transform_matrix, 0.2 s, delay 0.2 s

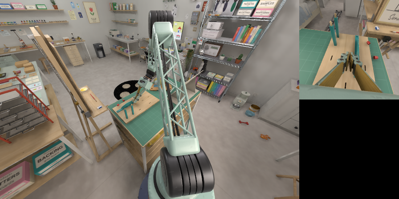R 679 -262 78, 0 71 -71, 100 -1 -1, 3. Camera 40 152 770, 53 -52 -67, -70 -72 0
matrix: 0.010 1.000 0.003 0.679 0.708 -0.009 0.706 -0.262 0.706 -0.005 -0.708 0.078; gripper: 0.003

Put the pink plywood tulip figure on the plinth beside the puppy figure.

matrix: 0.220 0.966 0.133 0.677 0.705 -0.252 0.663 -0.286 0.674 -0.052 -0.737 0.096; gripper: 0.000
